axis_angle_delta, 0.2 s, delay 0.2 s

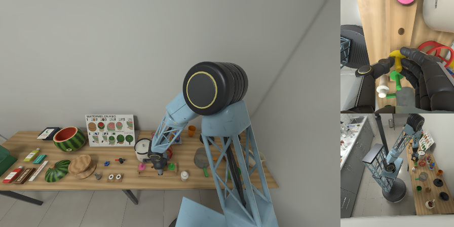R 335 430 106, 13 -1 -99, 91 39 11, 13, tips 0 -18 175, 30 15 178, 0 18 178, -30 15 177. Base. Head 22 41. Camera 18 235 933, 70 28 -66, 37 -93 0

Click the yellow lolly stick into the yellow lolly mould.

position: 0.0 0.0 0.8; gripper: 0.0; thumb: 0.0 0.9 -0.4; index: 0.0 -0.4 -0.2; middle: 0.0 -0.7 -0.2; ring: 0.0 -0.5 -0.1
base: 0.0 0.0 0.0
